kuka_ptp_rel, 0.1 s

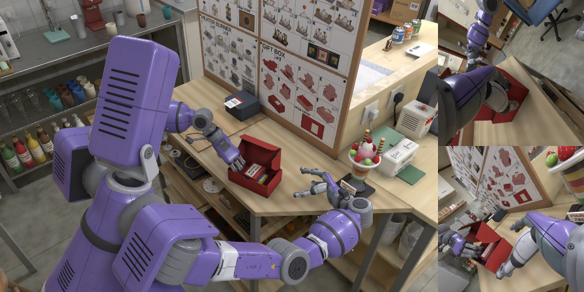R joints 76 21 -17 43 103 -83 -10, 601 -116 933, -43 85 -30, 89 46 1, 96, tips 15 -11 123, 24 101 126, 6 105 125, -10 40 66. L joints 95 54 -77 105 93 -51 -59, 512 126 893, 35 0 -94, 9 100 3, 11, tips 17 -34 124, 21 -61 126, 5 -59 124, -12 -57 121. Torso joints 414. Base. Camera -83 -570 1800, 46 60 -66, 76 -65 -6

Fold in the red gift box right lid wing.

R: PTP_REL {A1 1.80, A2 -1.76, A3 -0.81, A4 -4.25, A5 -0.39, A6 -1.73, A7 -3.01}
L: PTP_REL {A1 1.25, A2 1.29, A3 0.92, A4 2.58, A5 0.37, A6 -1.51, A7 2.32}
L: GRIP(28.4)
L: SET_thumb({thumb_x -0.4, thumb_y -2.9, thumb_z 0.6})
L: SET_index({index_x -0.1, index_y 1.6, index_z 0.3})
L: SET_middle({middle_x -0.5, middle_y 2.1, middle_z 0.1})
L: SET_ring({ring_x 0.0, ring_y 1.8, ring_z 0.5})
